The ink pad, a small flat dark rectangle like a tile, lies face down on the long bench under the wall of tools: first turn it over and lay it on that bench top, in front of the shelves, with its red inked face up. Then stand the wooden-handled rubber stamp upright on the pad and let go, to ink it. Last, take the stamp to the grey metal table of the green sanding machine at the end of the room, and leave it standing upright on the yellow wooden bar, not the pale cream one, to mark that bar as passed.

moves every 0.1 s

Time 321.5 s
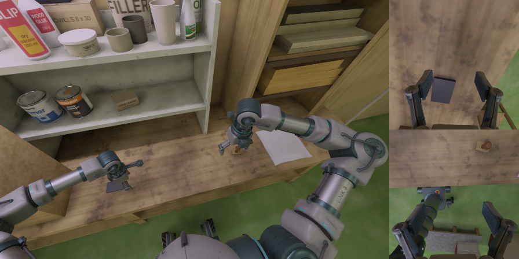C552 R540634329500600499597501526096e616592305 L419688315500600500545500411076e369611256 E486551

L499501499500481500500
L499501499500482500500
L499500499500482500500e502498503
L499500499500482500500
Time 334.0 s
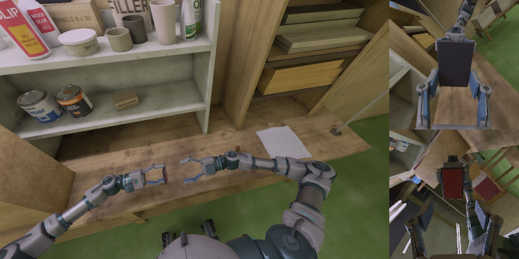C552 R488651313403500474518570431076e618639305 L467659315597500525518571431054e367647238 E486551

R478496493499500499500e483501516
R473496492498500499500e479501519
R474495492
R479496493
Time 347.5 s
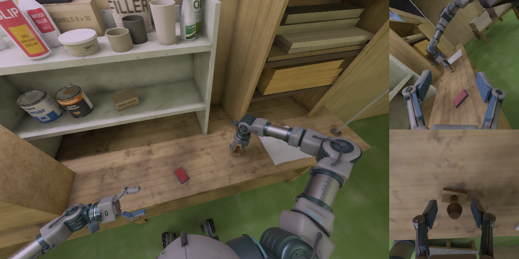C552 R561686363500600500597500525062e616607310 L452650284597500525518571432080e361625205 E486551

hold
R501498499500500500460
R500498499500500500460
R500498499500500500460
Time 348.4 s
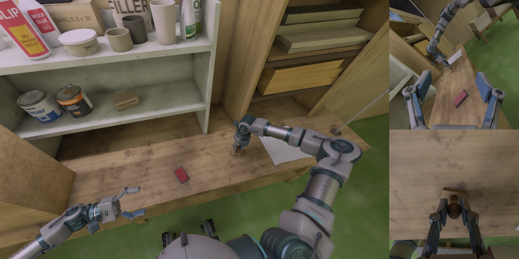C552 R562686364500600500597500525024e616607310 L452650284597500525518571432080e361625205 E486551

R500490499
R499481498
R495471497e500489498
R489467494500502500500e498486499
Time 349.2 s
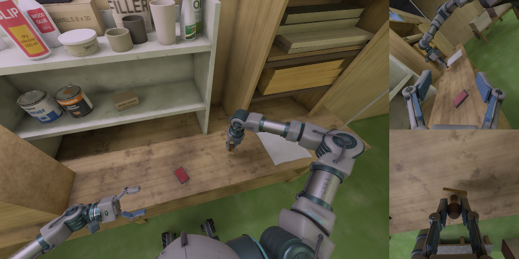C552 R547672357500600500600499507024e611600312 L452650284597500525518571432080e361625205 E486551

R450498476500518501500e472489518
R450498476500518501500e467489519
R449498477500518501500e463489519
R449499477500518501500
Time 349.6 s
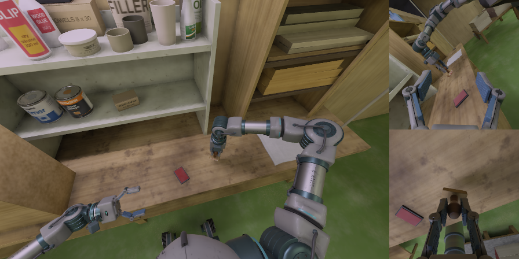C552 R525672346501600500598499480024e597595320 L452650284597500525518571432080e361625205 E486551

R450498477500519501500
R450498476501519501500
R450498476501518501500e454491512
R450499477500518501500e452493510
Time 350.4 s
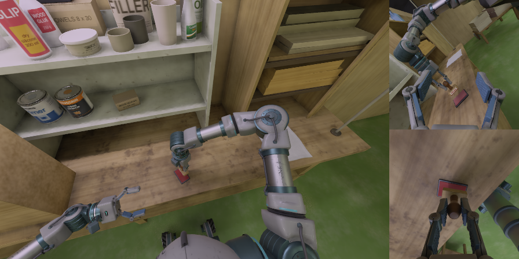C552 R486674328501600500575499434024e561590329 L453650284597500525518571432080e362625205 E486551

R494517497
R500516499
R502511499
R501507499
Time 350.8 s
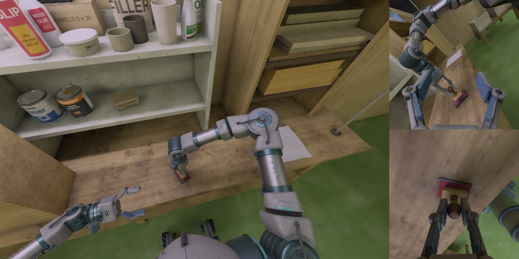C552 R484681327500600500575500433024e558594330 L453650284597500525518571432080e362625205 E486551

R501505499
R501505500
R501503500
hold
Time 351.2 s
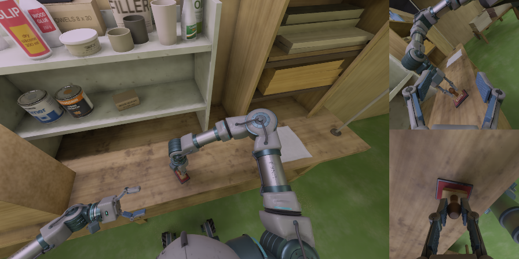C552 R484683327500600500575500433024e557596330 L453650284597500525518571432080e362625206 E486551

hold
E505500
E519499
E542499
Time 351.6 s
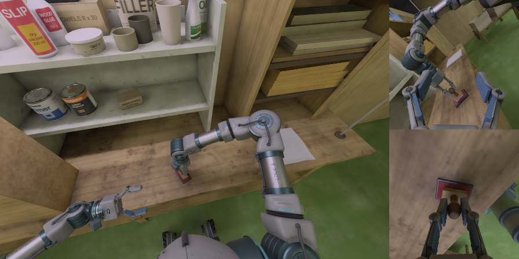C551 R488684328500600500572500430024e561596328 L455650286598500521515571431080e361625211 E488551

E568498
E595497
E619496
E640495
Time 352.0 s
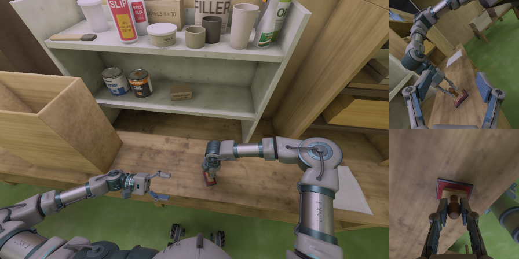C551 R528684325500600500538500407024e595596296 L481650300598500480486571431080e364625270 E512551

E656495
E668494
E675494
E678494
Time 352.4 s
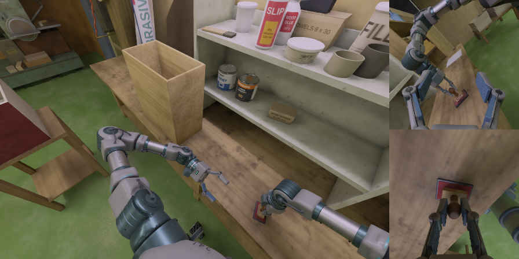C549 R583684284500600500467500406024e615596218 L532650297560500420444571457080e424626351 E553549

E675494
E667494
E653495
E635496
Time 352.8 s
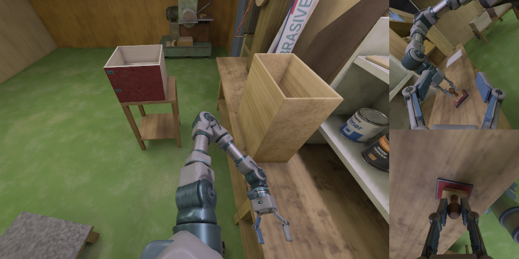C548 R599685218500600500413500450024e579597147 L568651261493500400429571505080e522626372 E594548

E614496
E589497
E561498
hold
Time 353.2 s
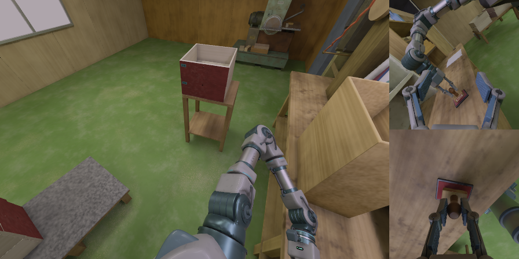C547 R587685183500600500401500485024e542597125 L574651234457500410436571530080e572627355 E616547

hold
hold
hold
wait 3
R498501499500500500538
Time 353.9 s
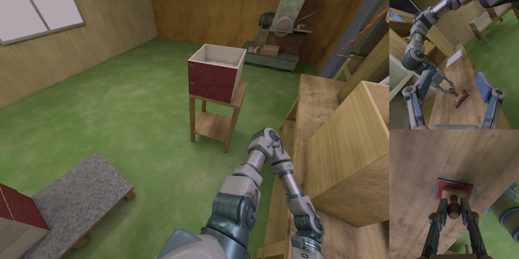C547 R586685180500600500401500488024e539597124 L574651232454500411437571532080e576627353 E617547

hold
hold
hold
hold
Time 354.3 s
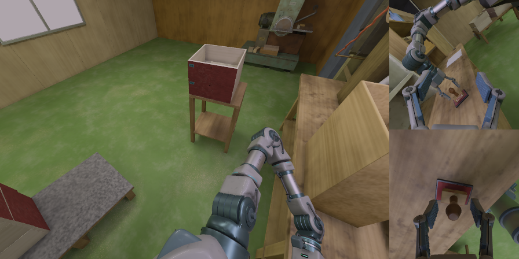C547 R585686180500600500401500488062e539597124 L574651232454500411437571532080e576627353 E617547

hold
R499497500499501499500
R499492500498504499500
R499486501496508500500
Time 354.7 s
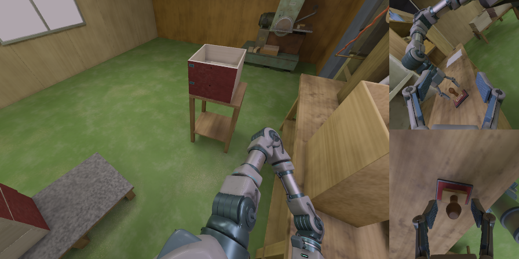C547 R585684180500600499400500491062e539596124 L574651232454500411437571532080e576627353 E617547

R500480503494511500500
R500477504493514500500
R499475504493515501500e505480518
R499476503493514501500
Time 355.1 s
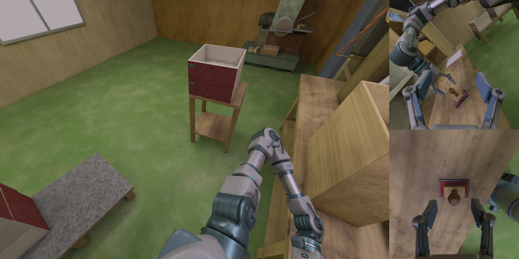C547 R585676182498599489401499510062e541589130 L574651232454500411437571532080e576627353 E617547

R500480502494511500500
R499487501496507500500
R499493500498504500500
hold
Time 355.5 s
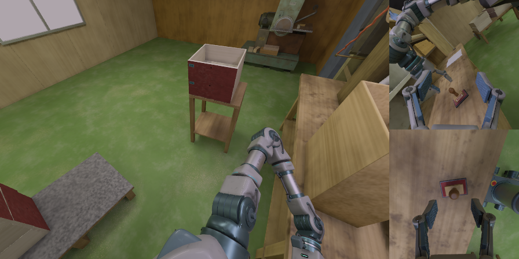C547 R586670182496598483403500522062e541584134 L574651232455500411437571532080e576627353 E617547

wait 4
R498499499
hold
R498499499
hold
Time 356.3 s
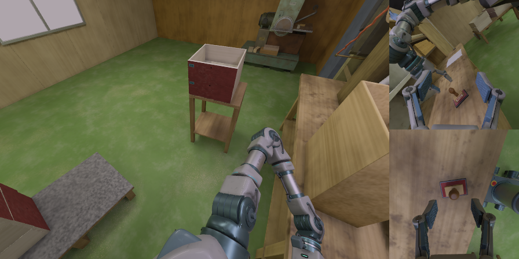C547 R585670182496598483403500522062e541584134 L574651232454500411437571532080e576627353 E617547

hold
R499505499
R499513498
R499521497
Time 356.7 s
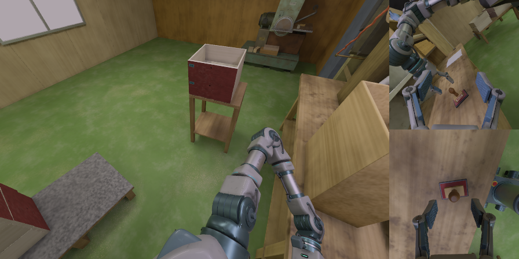C547 R586674182496598483403500522062e542586134 L574651232455500411437571532080e576627353 E617547

R498524496
R498522497
R498517497
R498512497
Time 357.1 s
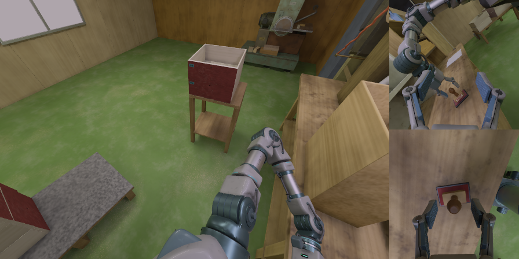C547 R585684181496598483403500522062e544591134 L574651232455500411437571532080e576627353 E617547

R498508498
hold
hold
hold
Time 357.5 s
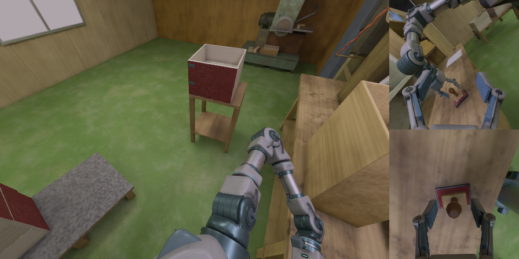C547 R585685180496598483403500522062e545593133 L574651232454500411437571532080e576627353 E617547

R499499499500500500460
R499499499500500500460
R499499499500500500460
R499498500500500500472
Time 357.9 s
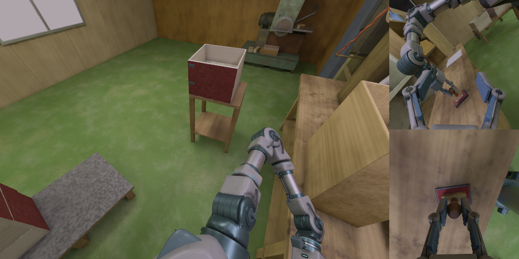C547 R585685180496598483403500522025e545593133 L574651232455500411437571532080e576627353 E617547

hold
hold
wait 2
R498497499 L498496500
R498491499e499500497 L498491500e500494500
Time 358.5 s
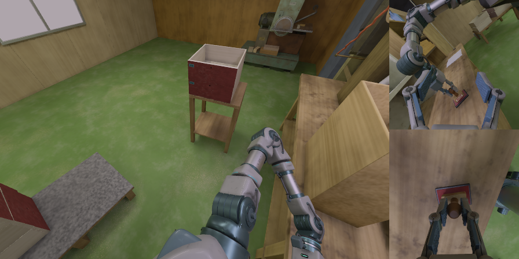C547 R585685180496598483403500522024e545592133 L574651232454500411437571532080e576626353 E617547

R499484500e498499495 L499484500e499488499
R499477500500500499500e498495495 L498478499e498485500
R498473499e497491495 L498474499e498483500
R498471499e497489496 L498471500e498481501
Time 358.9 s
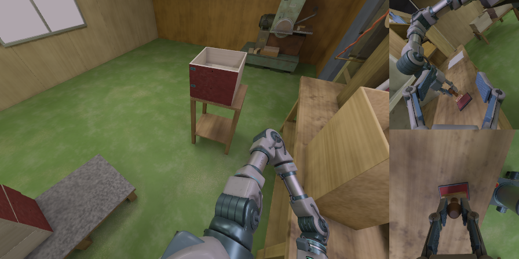C547 R589684178497598483403501522024e546597129 L577650230454500411437571532080e578628351 E617547

R499478500e499491498 L499477500e498484501
R499480500e500490500 L499479500e499485500
R499482500e500490500 L499481499e499486500
R498480499e500489499 L499480499e499485500
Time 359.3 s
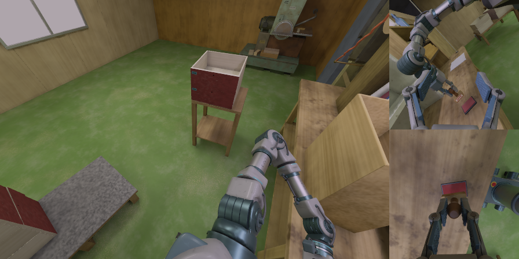C547 R591683177497598483402501522024e548601126 L580649229454500411437571532080e580628350 E617547

R498478499e499487499 L498478500e499483500
R499480499e500489500 L498480500e499485500
R499482500e501492500 L499481499e499487500
R499479500e500491499 L499479499e499485500
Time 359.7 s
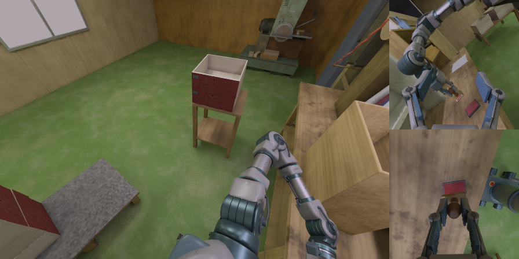C547 R594683176497598483403501522024e549604124 L582649228454500411437571532080e582630349 E617547

R498479500e500491499 L499479500e498486500
R498485500e501495499 L498484500e498489500
R498492500500500501500e501501500 Le498496499
Re501504500 L499497499
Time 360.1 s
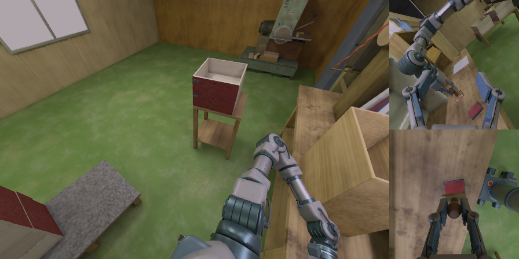C547 R595685175496598483402500522024e551610123 L584651227454500411437571532080e582633349 E617547

hold
hold
hold
hold
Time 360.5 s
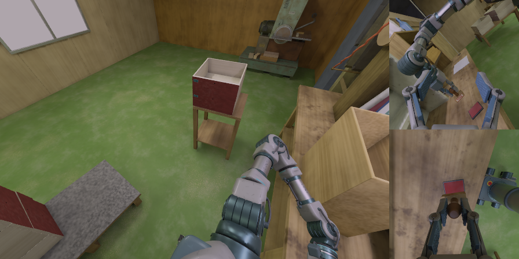C547 R595685176496598483402500522024e550610123 L584651227454500411437571532080e582633349 E617547

E494500
E478499
E455498
E429497
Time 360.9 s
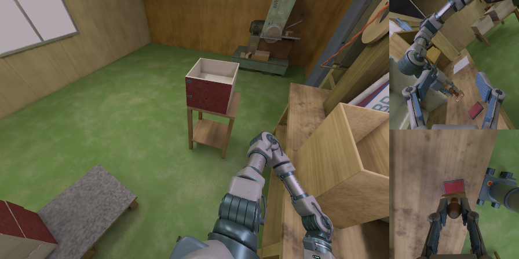C547 R599685183497598483401500515024e558610127 L584651233461500408435571527080e573633354 E613547

E403496
E380495
E359494
E343493
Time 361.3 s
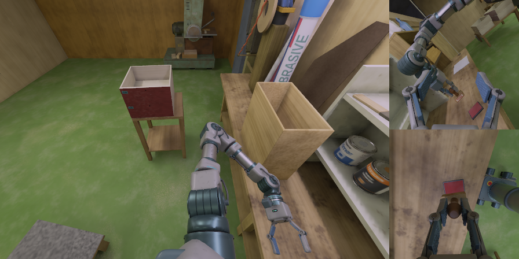C546 R610686232505598483405500468024e600610163 L573651270507500400430571495080e509633373 E586546

E331493
E324493
E321493
E323493
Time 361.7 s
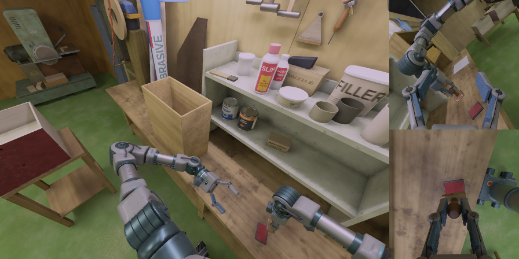C544 R580686304515598491452500412024e619611247 L527652307573500432452571448080e410634339 E543544

E330493
E342493
E358494
E378495
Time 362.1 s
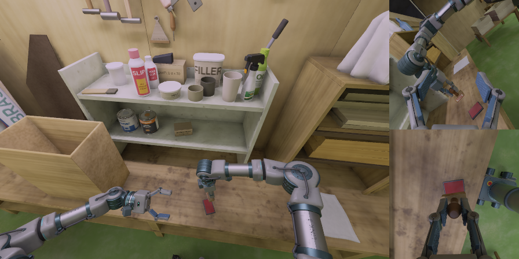C542 R514687337517598503520500402024e580611318 L471653305600500496497571429080e361635253 E503542

E401496
E427497
E455498
hold
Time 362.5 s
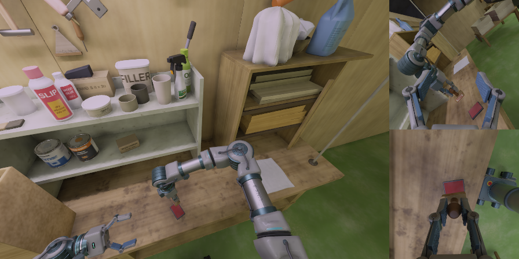C542 R474687333515598509554500416024e543612340 L446653289595500532522571433080e362635201 E482541

hold
hold
hold
hold
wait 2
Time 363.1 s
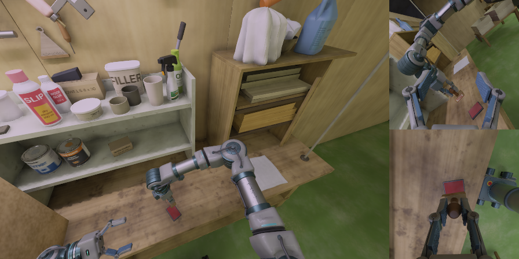C541 R471687333515598510557500418024e540612341 L444653287594500534524571434080e363635197 E480541

B499501503
B497505510
B493511519
B490517529
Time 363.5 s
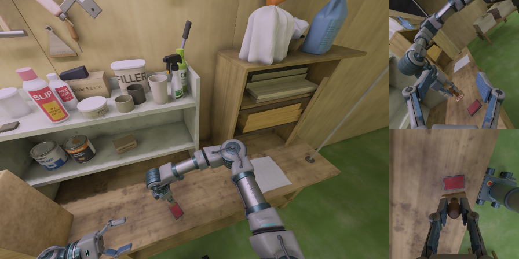C542 R470687332514599509557500418024e539612340 L443653286594501534524571433080e361635197 E480541

B487522538
B483526546
B480530554
B478533561
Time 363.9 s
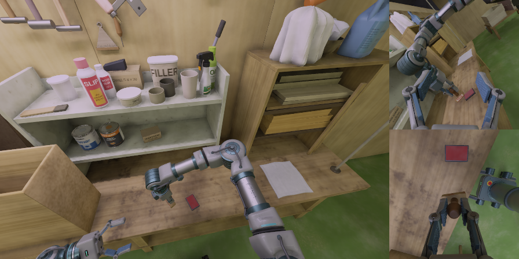C542 R470687332515598509557500418024e541612341 L443653286594500535524571434080e362634200 E480541

B475536567
B473539572
B471541576
B470543579
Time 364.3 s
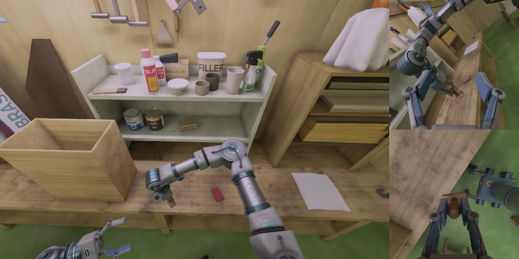C542 R471687332515598510557499418024e544612341 L444653286594500534524571434080e364635202 E480541

B469544582
B469544583
B469544582
B470544580
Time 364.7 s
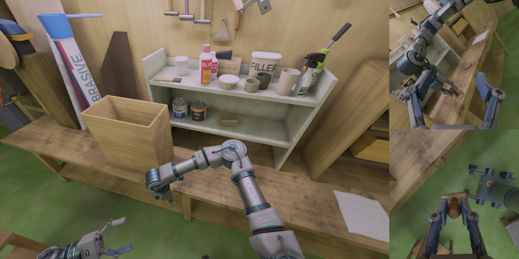C542 R472687332515598510557500418024e545612342 L445653287594500535524571434080e365635203 E480541

L504498499 B471542579
R503498500500500501500 B472540575
B474538570
B476535564
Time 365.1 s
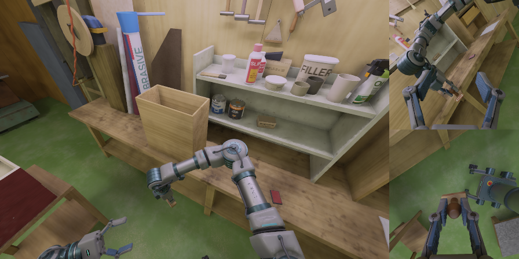C541 R472687333515598510557500418024e546612343 L445653287594500535524571434080e365635203 E480541

B479532558
B482528551
B485524543
B487519534
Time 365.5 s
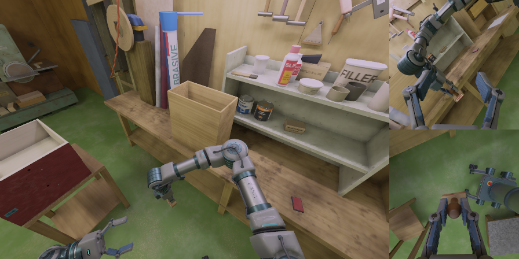C541 R473687333515598510557500418024e545612343 L446653288594500535525571434080e366635201 E480541

L504498501500500500500 B491514525
R503499500 B495508516
B498503507
L503499502 B502502504
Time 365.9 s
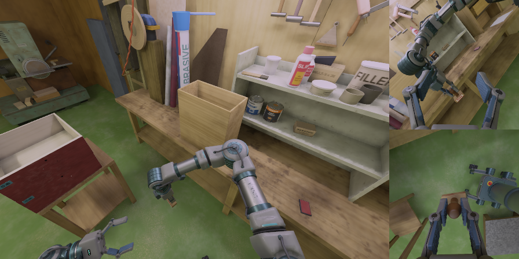C541 R473687334514598510557500418024e543612343 L446653288594500535525571434080e365636198 E480541

B508503509
B515505516
B521507523
B526510529
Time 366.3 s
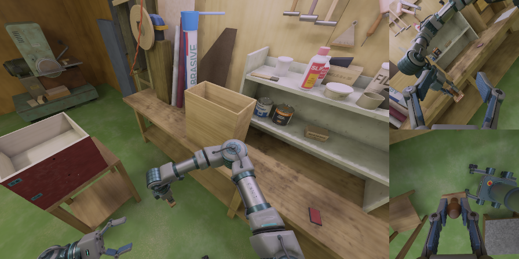C541 R470687333514599510557500418024e540612340 L443653287594500535524571434080e362635197 E480541

B532512536
B537513543
B542515549
B546517554
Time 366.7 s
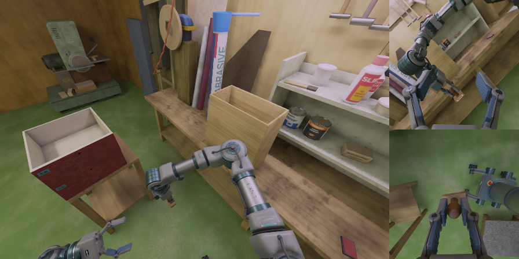C541 R470687333514599510557500418024e542612338 L443653287594500535525571434080e363635197 E480541

B550519559
B554520563
B558522568
B561524572
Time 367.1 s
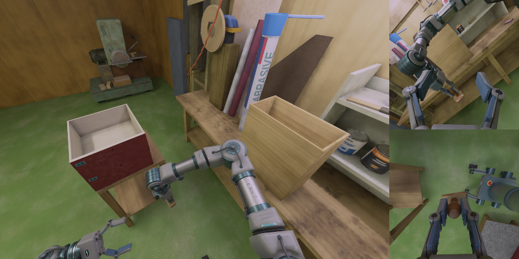C542 R470687332514599510557500418024e543612337 L443653287594500535524571434080e363635197 E480541

B563526575
B565527577
B567528579
B568528580
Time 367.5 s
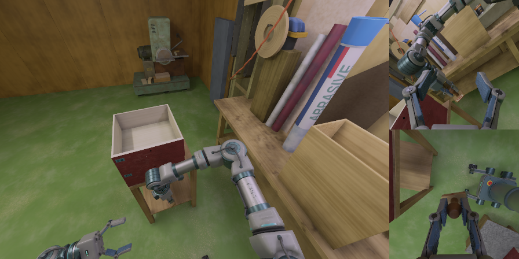C542 R470687332514599509557500418024e543612336 L443653287594500535524571434080e363634197 E480541

B569528581
B569528582
B568528581
B567527580
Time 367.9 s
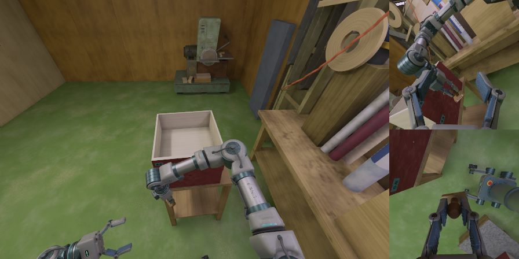C542 R470687332514599509557500418024e544612336 L444653286594500535525571434080e363634196 E480541

B566526578
B564526576
B562525573
B559524569
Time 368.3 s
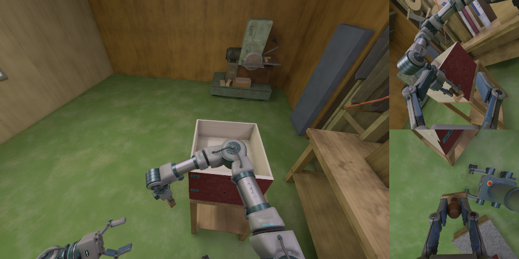C542 R471687332514599509557500418024e544612337 L444653286594500535525571434080e364634196 E480541

B556522566
B551520561
B547518556
B544516551
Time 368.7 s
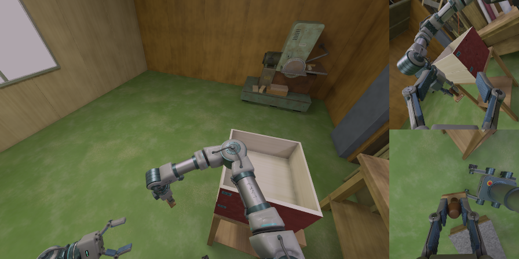C542 R471687332515598510557500418024e543612338 L444653286594500535525571434080e364634196 E480541

B539514546
B533512539
B528511533
B523508527
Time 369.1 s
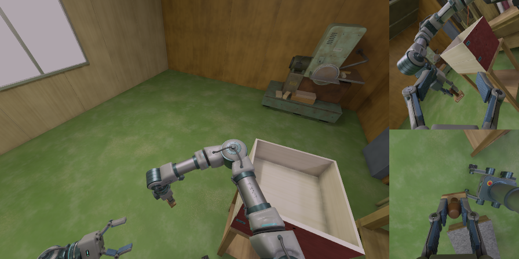C542 R472687332514598510557500418024e543612339 L445653287594500535525571434080e364635196 E480541

B517506520
B511504512
B505502505
B504500500
